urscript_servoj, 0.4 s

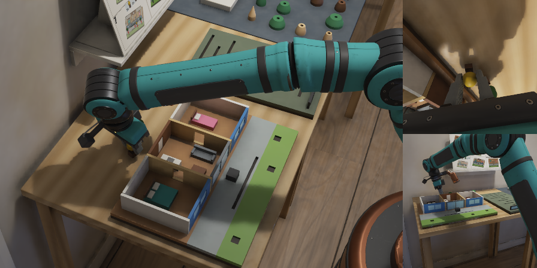R joints -1 28 79 -13 81 127, 889 -35 798, -15 -23 -96, 84 -54 0, 25. Camera 702 810 1830, 2 -66 -75, -99 -9 5
servoj([-0.0192, 0.4942, 1.3847, -0.2352, 1.4208, 2.2182])
rq_move(197)

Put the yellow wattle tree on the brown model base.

servoj([-0.0195, 0.4888, 1.3753, -0.2347, 1.4354, 2.2150])
rq_move(253)
